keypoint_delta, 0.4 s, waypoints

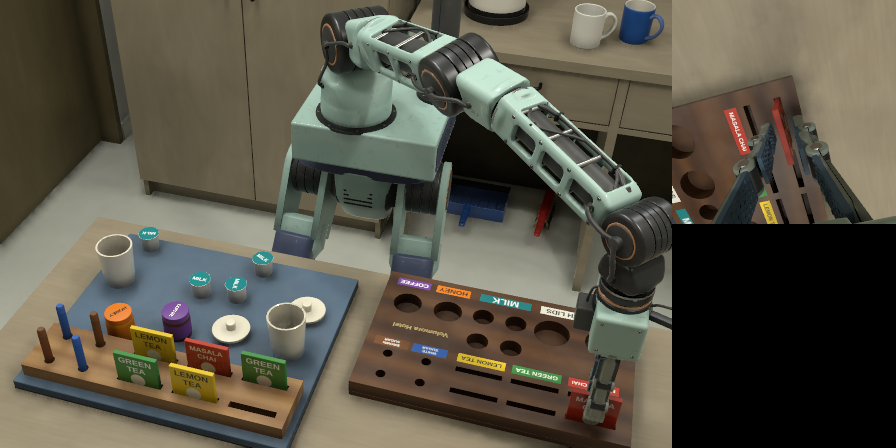R 346 886 764, 0 100 -1, -29 -1 -96, 24. Base. Camera 965, 0 61 79, 100 0 0

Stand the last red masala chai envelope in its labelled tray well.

R493475501500501500500501500 B499500500
